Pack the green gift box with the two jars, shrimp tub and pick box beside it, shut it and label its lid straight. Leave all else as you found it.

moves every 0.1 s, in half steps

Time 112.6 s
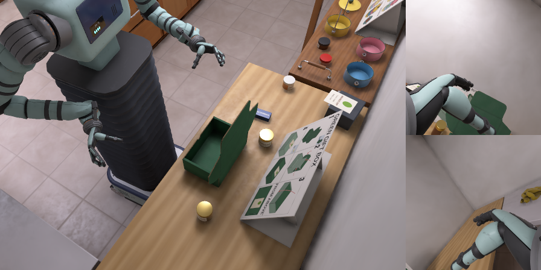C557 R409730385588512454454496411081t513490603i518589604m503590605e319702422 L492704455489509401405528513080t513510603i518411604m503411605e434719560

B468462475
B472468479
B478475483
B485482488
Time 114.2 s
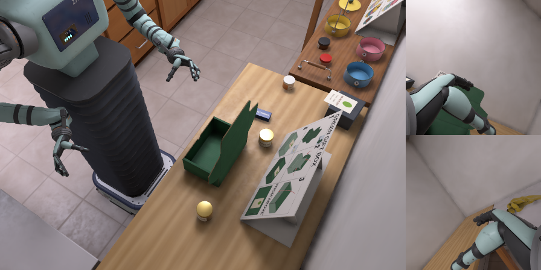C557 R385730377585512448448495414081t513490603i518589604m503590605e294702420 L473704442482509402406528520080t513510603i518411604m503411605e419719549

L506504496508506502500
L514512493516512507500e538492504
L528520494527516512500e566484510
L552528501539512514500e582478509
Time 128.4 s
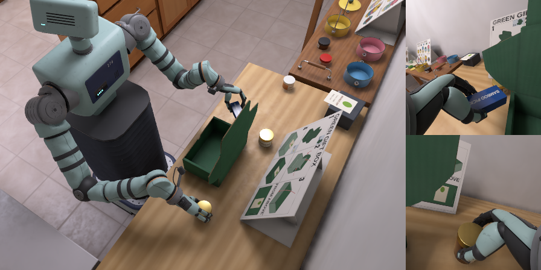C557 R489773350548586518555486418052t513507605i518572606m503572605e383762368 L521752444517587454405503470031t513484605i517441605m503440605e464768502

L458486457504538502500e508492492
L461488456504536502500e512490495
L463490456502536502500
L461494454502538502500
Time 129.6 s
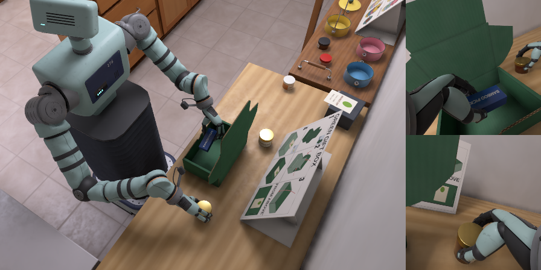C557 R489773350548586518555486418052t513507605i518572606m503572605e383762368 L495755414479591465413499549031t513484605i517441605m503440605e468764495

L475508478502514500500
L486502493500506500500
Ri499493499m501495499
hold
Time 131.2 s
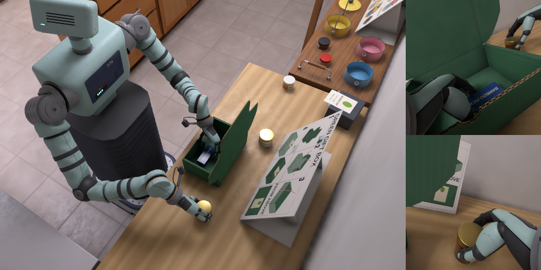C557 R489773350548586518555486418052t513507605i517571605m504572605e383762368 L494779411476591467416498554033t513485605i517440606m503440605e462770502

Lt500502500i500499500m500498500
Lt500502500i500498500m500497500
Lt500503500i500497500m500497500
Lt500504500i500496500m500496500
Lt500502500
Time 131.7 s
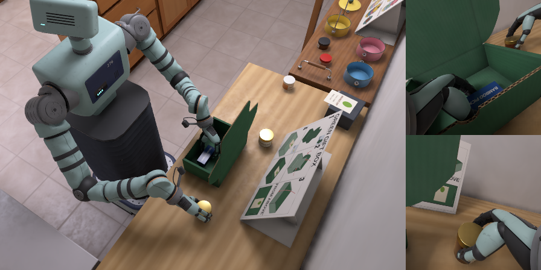C557 R489773350548586518555486418052t513507605i517571605m504572605e383762368 L494779411476591467416498554039t513488605i517437606m503436605e462770502

hold
Lt500499500i500498500m500499500
hold
Lt500499500
hold
Lt500499500
hold
R496484504 L500482502
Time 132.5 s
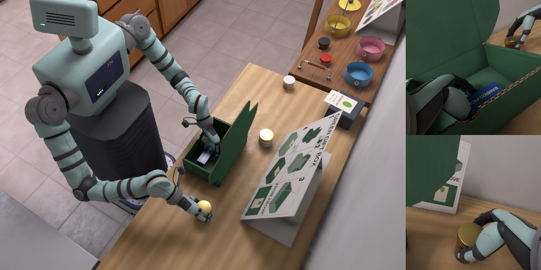C557 R489773350548586518555486418052t513507605i517571605m504572605e383762368 L494779411476591467416498554041t513488605i517434606m503434605e462770502

R491462509 L500456502
R484442525 L498434502
R475430545 L496418502
R470428560 L509418517500496500500t500505500i500495500m500494500e531472482
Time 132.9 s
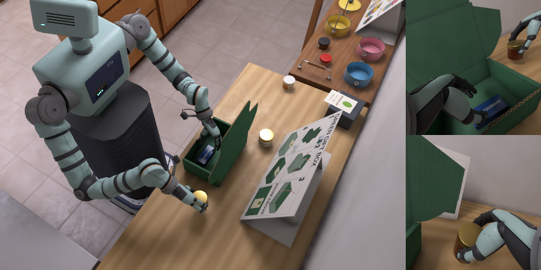C557 R485760357549586518555486418052t513507605i517571605m504572605e384762368 L494764411476591467416498554041t513488605i517433606m503434605e465767497

R472432570 L532432540498488500500t500511500i500489500m500489500
R479438581 L550452561498480498500t500511500i500489500m500489500
R487446589 L562470576498476498500
R496454594e548504541 L567480582498474498500
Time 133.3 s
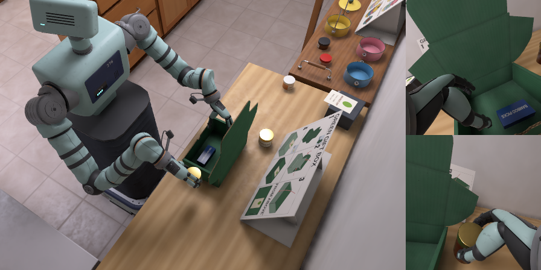C557 R481749374549586518555486418052t513507605i517571605m504572605e390764375 L506755425483591462409500541063t513498605i518422606m503423605e470764502

R508462595500502500500e555498547 L567484584498472498500
R522470594e558488540 L565488582496474498500
R534478592e555470513 L565490582496474496500
R545486587e556460501 L565490582498474496500
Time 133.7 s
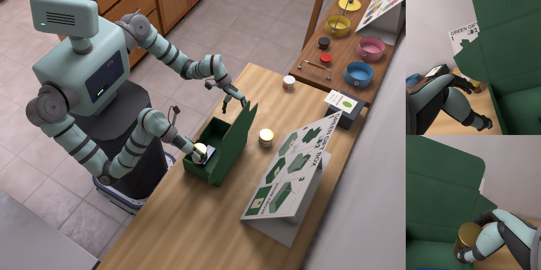C557 R487744394549586517554485417052t513507605i517571605m504572605e402761382 L521753443493590457402502521064t513499605i518422606m503422605e472764512

R555494579e558450498 L563490582498474498500
R564502574e558442496 L563492582498474498500
R568508568t502513499m500495500e556436497 L563494584498472496500
R568510560e554440509 L563494584498472496500
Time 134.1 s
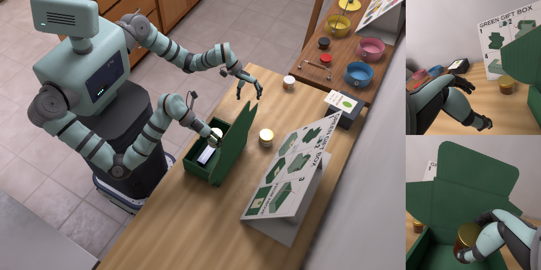C557 R502745410549586517554485417052t513507605i517571605m504572605e415749382 L537752461503589455400504501064t513499605i518422606m503422605e473763521

R567512554e548452527 L561496582498474498500
R555514545e540466534 L561496580498474498500
R538512534e526478528 L563496580498474496500
R521506521e517488519 L563498580498474496500
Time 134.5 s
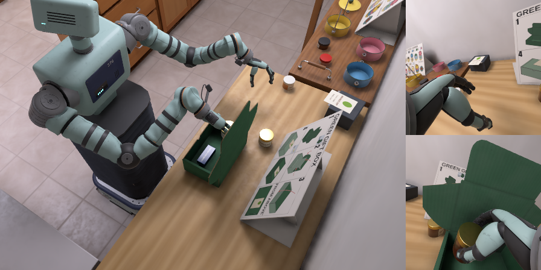C557 R514749419549586517554486417052t514507605i517572605m503572605e423742388 L552752479513588455402505482064t513499605i518422606m503422605e474760528

R506500508e508494508 L563502580498474496500
R498496500500500500500e502496500 L563504578498474496500
L564506576498472496500
L566512574498474498500
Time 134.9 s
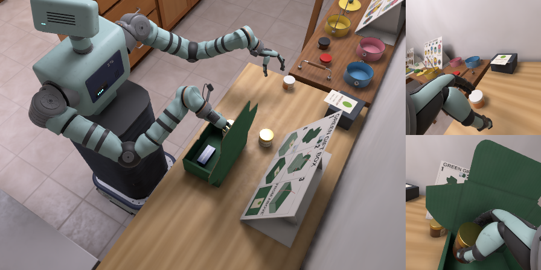C557 R514749420549586517554486417052t514507605i517572605m503572605e424741389 L567754497523587456408506462064t513499605i518422606m503422605e476757533

Rt500512499i500494500 L566518568498478498500
L559522554498482496500
L544520533
L525514516
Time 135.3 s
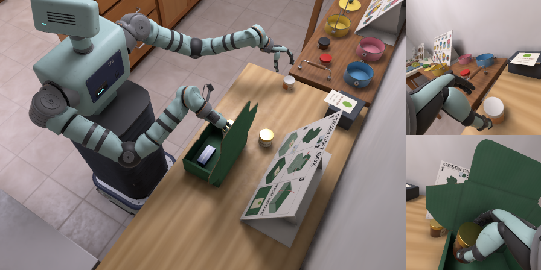C557 R515749420548586517554486417052t513507605i517572605m503572605e424741389 L580759507528586458412506453064t513499605i518422606m503422605e480752534

L508504504
hold
hold
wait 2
R496494498 L496494496
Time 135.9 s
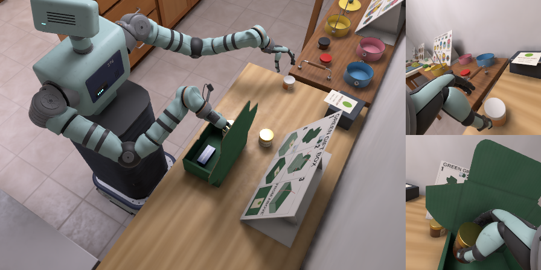C557 R514749420548586517554486417052t513507605i517572605m503572605e424741389 L580760507529586458412507453064t513499605i518422606m503422605e480752534

R494494498
hold
R496496500
L496494500
R496498500 L496496498
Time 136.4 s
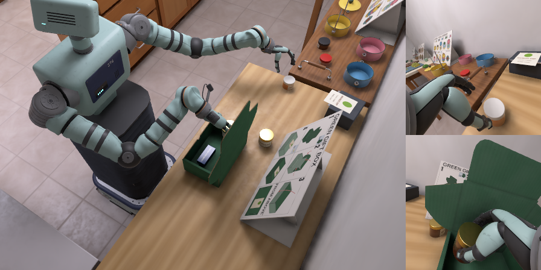C557 R514749420548586517554486417052t513507605i517572605m503572605e424741389 L580760507529586458412507453064t513499605i518422606m503422605e480752534

R496514498 L503514490
R494534496t499512499 L509532481
R494548496 L514544475
R496554498 L516548473t500498500m500502500
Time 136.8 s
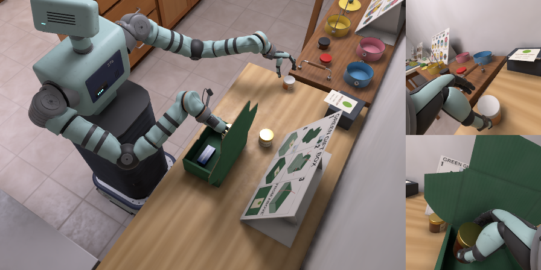C557 R514757419549586517554486417052t512507604i517572605m503572605e422744389 L583767503529586458412507453064t513499605i518422606m503422605e480753531

R496554500e490512495 L513542477t500496500i500503500m500505500
R496554500e492510496 L509532483t500496500
R496544500e494510500 L503516490t500496500m500505500
R496536500t501510499i500495500m501496499e494508502 L498502496t500496500i500503500m500505500
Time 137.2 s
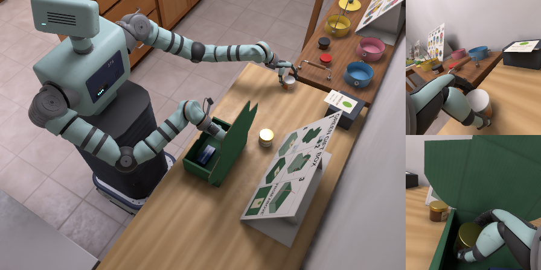C557 R514769419549586517554486417052t512507604i517572605m503572605e420747388 L585775500529586458412507453057t513495605i517424606m503427605e481753528

R496518500t500504500i500498500m500498500 Lt500496500m500505500
Rt500499500i500501500m500501500 Lt499496500i500503500m500505500
Rt500499500m500501500 Lt499496500i500503500m500505500
R498496498t500498500i500502500m500502500 Lt500501500i500503500m500500499
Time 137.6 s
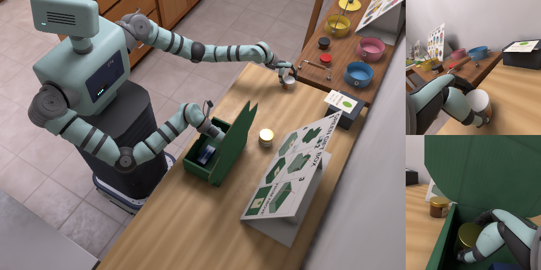C557 R514772419548586517554486417055t512505604i518573605m503573605e419748388 L585775499529586458412507453050t513492605i517428606m503431606e481753528

Rt500498500i500503500m500503500 Lt500501500i500503500
Rt500496500i500504500m500504500 Li500503500
R496496500 Li500503500
Ri500502500 Li500504500m500500501
Rt501500500 L496494500i500499500
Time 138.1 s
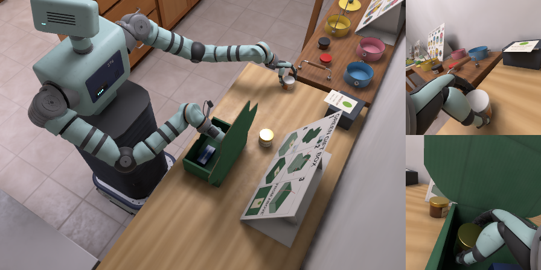C557 R514772419548586517554486417063t512501604i518577605m503577605e419748388 L585775499529586458412507453050t513494605i517432606m503431605e481753528

Rt501500500 Lt500495500i500502499m500501500
Lt500489499i500504499m500503499
Lt501487499i500507499m500504499
hold
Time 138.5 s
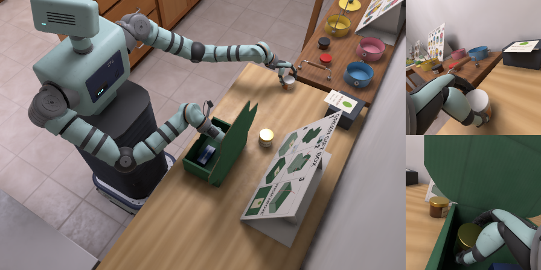C557 R514772419548586517554486417063t512501604i518577605m503577605e419748388 L585775499529586458412507453047t513491604i518432605m503431605e481753528

Lt501487499i500510499m500506499
R498494500 L496494500
R498472500 L484478493
R494446498t500498500i500502500m500502500 L467458486500502500500
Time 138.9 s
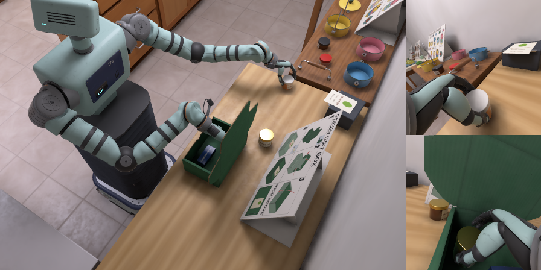C557 R514770419549586517554486417063t512501604i518577605m503577605e419748388 L584773499529586458412507453046t513491605i518433605m503432605e481753528

R485430491496498498500t500497500i500503500m500503500e505484486 L446450473500508500500
R471422480492496498500m500503500e499486476 L426448461502512500500
R452426463488496495500i500502500e482496459 L415454453500516500500
R435438446484494493500e465504444 L411460447500520500500
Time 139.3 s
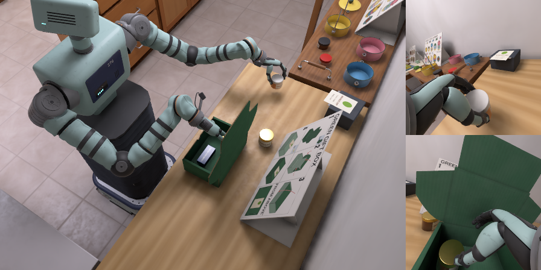C557 R506753413551585513556479420069t512498604i518580605m503580605e418746383 L567762490525586456408508462046t513491605i518433605m503432605e475759529

R430448436482492495500e456504437 L411464445500520502500
R430450432482492495500e452500433 L411468443500520502500e480520495
R432454428480492495500e446492431 L416472439500520500500
R434456424480494495500e440484428 L416472437500520500500
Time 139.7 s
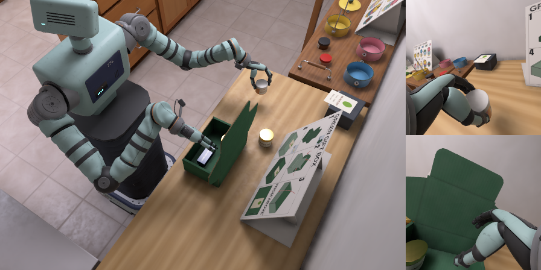C557 R492742398554584504560465428070t512498604i518581605m503580605e407746368 L549756477519586453403508476046t513491605i518433605m503432605e470765528

R441458418482494495500e434474426 L416474435500520502500
R445462415482492495500e426468425 L418476431500522502500
R456464407482492493500e420460427 L422476427500522502500
R468470404482492495500e418454437 L422480425500520502500
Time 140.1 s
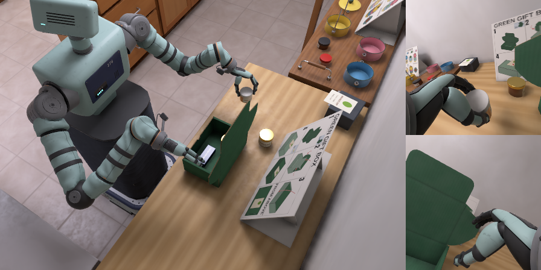C557 R481735378558582496562453437070t512498604i518581605m503580605e390739352 L531752462511587451401507491046t513491605i518433605m503432605e467768522

R490476401482492495500e429454452 L427482421500520500500
R512484403480494493500e446458465 L429480420500520500500
R539498416482494493500 L433484420500520502500
R562508436482492495500 L439486416498520502500
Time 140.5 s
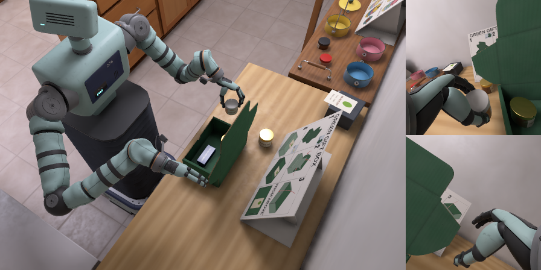C557 R487733358561578488563443447070t512498604i518581605m503580605e379731344 L516748444504587450400507505046t513491605i518433605m503432605e465769511

R563512460486494495500 L443488412498520502500
R547510481490496495500 L445490411500520500500
R524504493 L451490409500520500500e516480461
R508498502498500498500 L456492407498520500500e532470474
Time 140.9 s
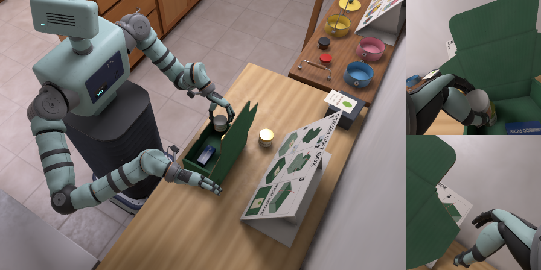C557 R495735353563576485563438453070t512498604i518581605m503580605e384731345 L505747424496587450402507520046t513491605i518433605m503432605e466766499

L464496404498520500500e526470466
L472500402498520500500e526464462
R498498502 L478506402498518500500e532458468
L481510409498516502500e524460465
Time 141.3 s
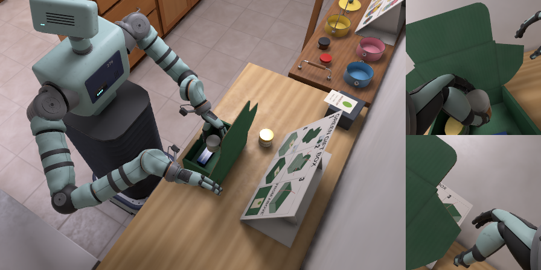C557 R495735353563576485563438453070t512498604i518581605m503580605e384731346 L498749402489587451406507533046t513491605i518433605m503432605e472759491

L484510429498512502500e518468471
L487510453498506500500e519474485
L493506480e514484495
L498498496
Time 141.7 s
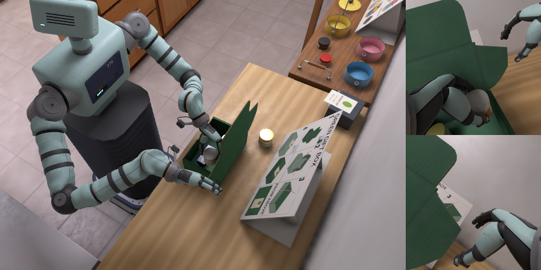C557 R495735353563576485563438453070t512498604i518581605m503580605e384731346 L496751392487587452407507537046t513491605i518433605m503432605e475753487

hold
hold
L500498504
hold
L500498504
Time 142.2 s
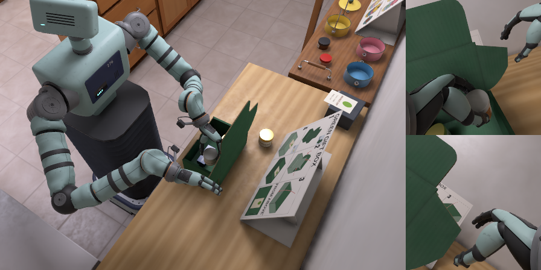C557 R495735353563576485563438453070t512498604i518581605m503580605e384731346 L496751392487586451407507537046t513491605i518433605m503432605e475753487

R502496504 L502498508
L502498508
R500496504
hold
hold
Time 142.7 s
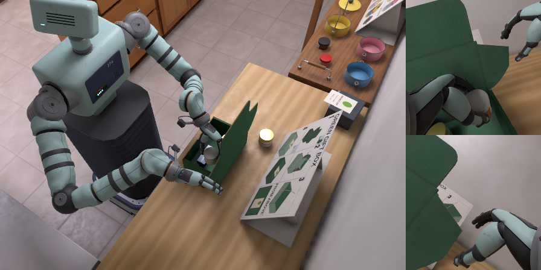C557 R496735353563576485563438453070t512498604i518581605m503580605e384731346 L496751393487586451407507537046t513491605i518433605m503432605e475754488

L502518502
L504540502
L504550504
L500554504
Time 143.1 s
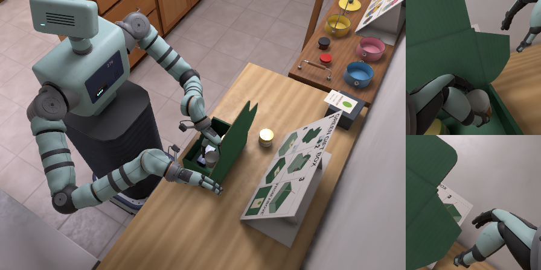C557 R496735353563576485563438453070t512498604i518581605m503580605e384731346 L497759393487586451407507537046t513491605i518433605m503432605e474756490

L500554502
L498554502
L498546502
L498534502t500490499i499506500m501504500
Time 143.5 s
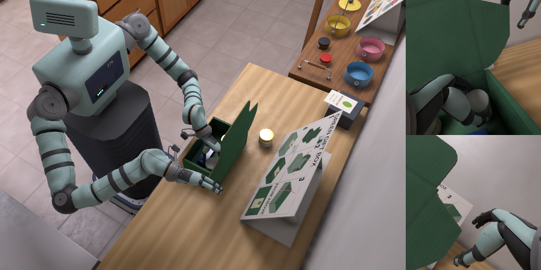C557 R496735353563576485563438453070t512498604i518581605m503580605e384731346 L497771393487586451407507537046t513491605i518433605m503432605e471760493

L500518504t500497500i500502500m500501500
L500504504t500501500i500499500m500499500
Lt500501500i500499500m500499500
Lt500502500i500498500m500498500
Lt500502500i500498500m500497500
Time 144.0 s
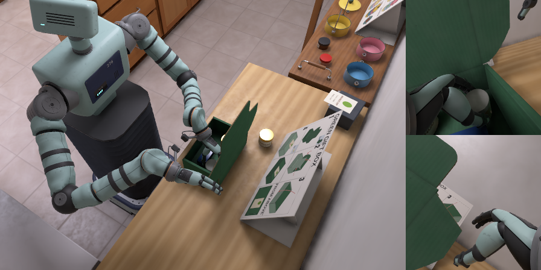C557 R496735353563576485563438453070t512498604i518581605m503580605e384731346 L497774393487586451407507537050t513493605i518430605m503431605e471761494

Lt500504500i500496500m500496500
Lt499504500i500497500
L498496502t499504500
Lt500502500
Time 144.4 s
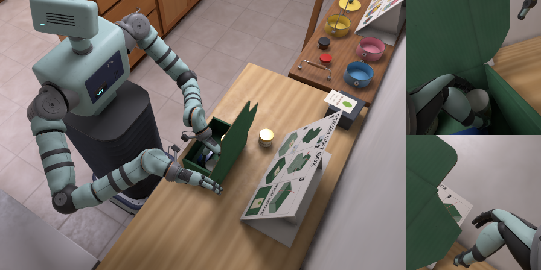C557 R496735353563576485563438453070t512498604i518581605m503580605e384731346 L497774393487586451407507537057t513497605i518427605m503427605e471761494

hold
Lt500499500
Li500499500m500499500
Lt500498500
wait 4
L498494500
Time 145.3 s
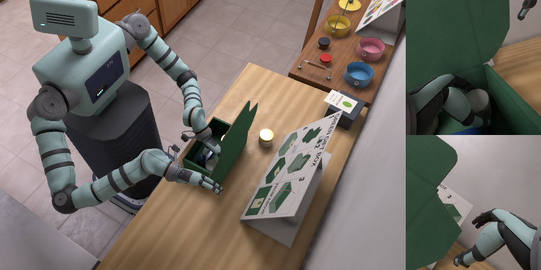C557 R496735353563576485563438453070t512498604i518581605m503580605e384731346 L497774393487586451407507537057t513496605i518426605m503426605e471761494

Le508494498
hold
L500498504
hold
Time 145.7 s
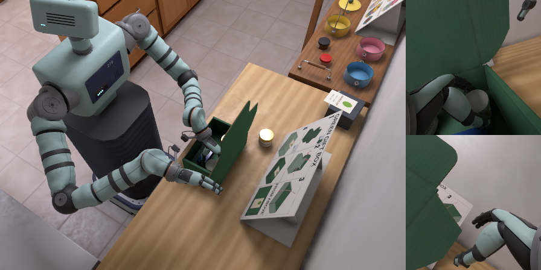C557 R496735353563576485563438453070t512498604i518581605m503580605e384731346 L497774393487586451407507537057t513496605i518426605m503426605e471761494

L498484502
L498460502
L500438506t499505500i500494500m500494500
L501424514t499507500i500493500m500493500
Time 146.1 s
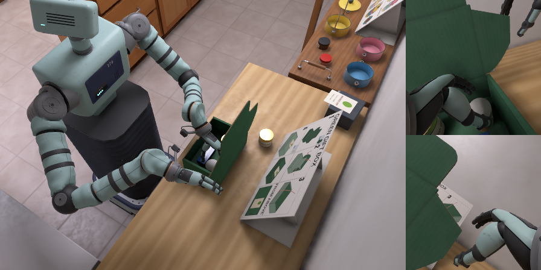C557 R496735353563576485563438453070t512498604i518581605m503580605e384731346 L497764394487586451407507537062t513498605i518423606m503423605e473759493

L502428536500504498500i500494500
L508444569500508498500t500503500e523492545
L514460593500508498500e524498574
L520470601498508500500
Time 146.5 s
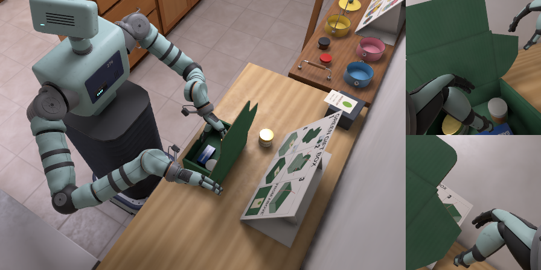C557 R496735353563576485563438453070t512498604i518581605m503580605e384731346 L500753409486586451409509541071t513503605i518419605m503419605e477757501

L526476602498510500500
L532480598500510498500
L538484596500510498500
L546486595500510498500
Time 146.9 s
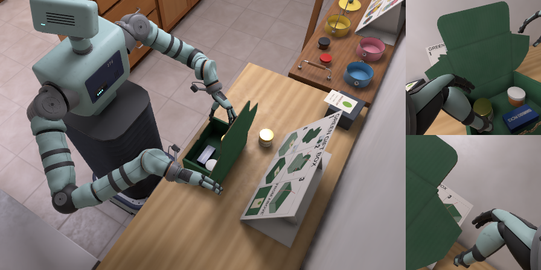C557 R496735353563576485563438453070t512498604i518581605m503580605e384731346 L507750430484586452413510548071t513503605i518419605m503419605e479756521

L553490589500508500500
L559494584500508500500e496486564
L568496576500510498500e495488546
L578500565500508498500
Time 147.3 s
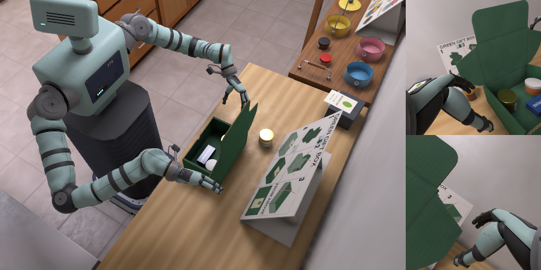C557 R496735354563576485563438453070t512498604i518581605m503580605e384731346 L522749448481586453417511554071t513503605i518419605m503419605e479753536

L585506547498508498500
L593512526498508498500
L592516498500508496500
L586522467500508496500
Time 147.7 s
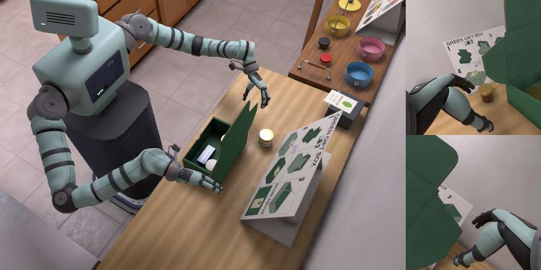C557 R496735354563576485563438453070t512498604i518581605m503580605e384731346 L542752451478586453421513560071t513503605i518419605m503419605e483748533

L573522444500508496500
L556520427500506496500
L538514428500504498500
L521508443
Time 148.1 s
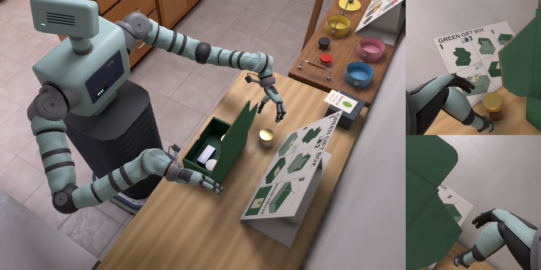C557 R496735353563576485563438453070t512498604i518581605m503580605e384731346 L554757437476585453424513563071t513503605i518419605m503419605e489743516

L510504465
L501500484
L498498496500500498500
hold
hold
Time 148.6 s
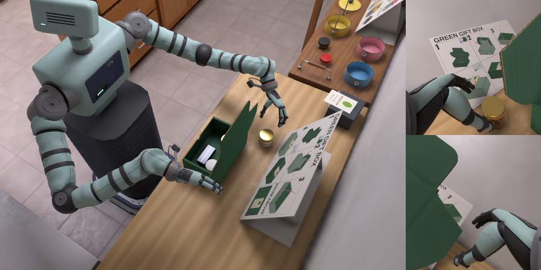C557 R496735354563576485563438453070t512498604i518581605m503580605e384731346 L555758434477586454424514563071t513503605i518419605m503419605e490741511

L491516489
L485536479
L486546473
L486548473t500498500i500502500m500503500
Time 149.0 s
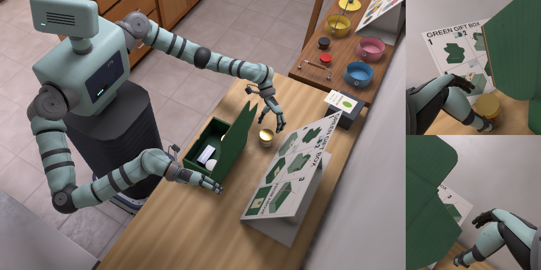C557 R496735354563576485563438453070t512498604i518581605m503580605e384731346 L553765430477586454424514563071t513503605i518419605m503419605e488744508

L485542477t500496500i500504500m500505500
L487532481i500504500m500505500
L492516492t500496500i500504500m500505500
L494504498t500496500i500504500m500505500
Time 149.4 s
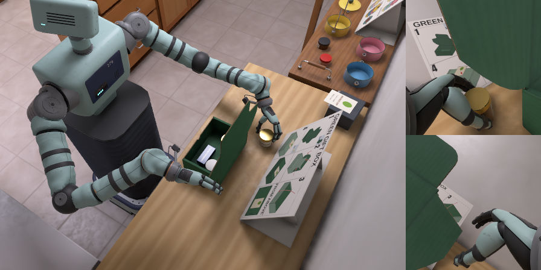C557 R496735353563576485563438453070t512498604i518581605m503580605e384731346 L551773426477586454424514563062t513499605i518423605m503425605e486747505

Li500505500m500505500
L498496502t500497500i500505500m501500500
Lt500496500i500505500m500499500
Lt500499500i500499500
Lt500497500i500502500m500503500
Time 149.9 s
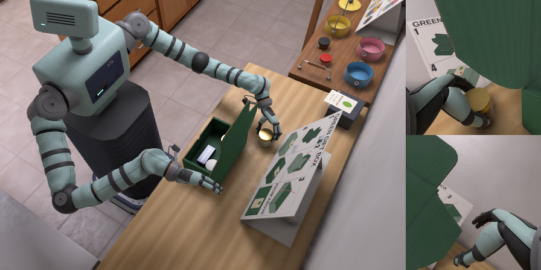C557 R496735353563576485563438453070t512498604i518581605m503580605e384731346 L551773426477586454424514563056t513496605i518427605m503426605e486747505

Lt500492500i500506500m500505500
L498492504t500488500i499509500m500505500
L499480520
L498466540t501488499i500509499m500505499
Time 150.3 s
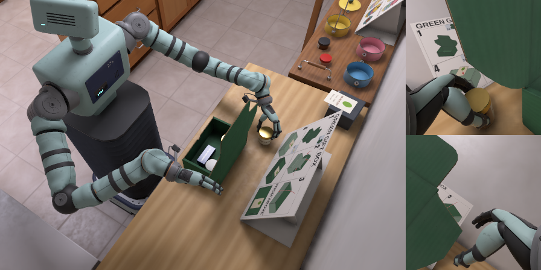C557 R496735353563576485563438453070t512498604i518581605m503580605e384731346 L551771428477586454424514563053t512494605i517429606m503429605e486747507

L486452559e497508546
L472444572
L457444578t502487500i499507500
L445448573500500500500
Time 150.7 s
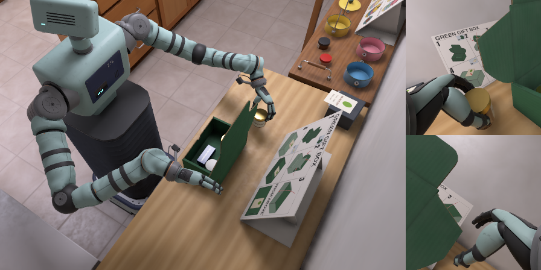C557 R496735354563576485563438453070t512498604i518581605m503580605e384731346 L545760444478586454424515563053t513495605i518429605m503430605e484750521

L436450566500496500500
L428452560500490502500
L419452545500484502500e472506568
L412452529500480502500e475504555
